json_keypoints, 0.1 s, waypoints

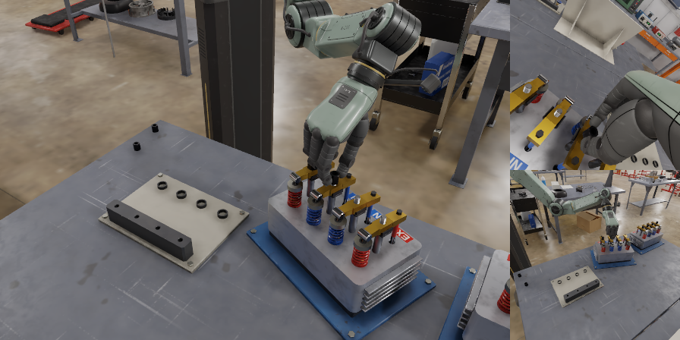R 714 -246 200, 1 -3 -100, 16 -99 3, 8, tips 20 37 149, 21 75 149, 9 54 84, -13 51 74. Base. Camera 1205 -687 703, -69 39 -61, 50 87 -1
{"arm": {"points": [713.6, -242.1, 320.1, 712.0, -232.4, 199.7, 716.6, -260.2, 200.7], "thumb": [20.4, 37.1, 149.1], "index": [21.0, 74.7, 149.0], "middle": [8.5, 54.0, 84.0], "ring": [-13.5, 50.9, 73.8]}, "base": [0.0, 0.0, 0.000]}

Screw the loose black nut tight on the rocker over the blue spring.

{"arm": {"points": [713.4, -242.3, 320.2, 711.3, -232.8, 199.8, 715.9, -259.9, 200.7], "thumb": [9.4, 39.1, 149.1], "index": [31.0, 73.7, 149.0], "middle": [8.5, 54.0, 83.3], "ring": [-13.5, 50.9, 73.1]}, "base": [-0.2, 0.0, -0.001]}
